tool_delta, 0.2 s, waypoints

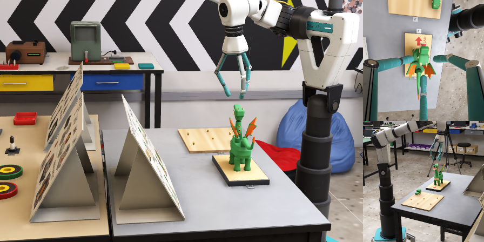R 206 438 1778, 12 99 7, 96 -10 -27, 49, tips 0 -31 200, 26 15 199, -26 15 199. Base. Camera 709, 1 29 96, 100 -3 0

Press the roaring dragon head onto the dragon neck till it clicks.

R502507520510488509501t500500500i500500500m500500500 B500500500
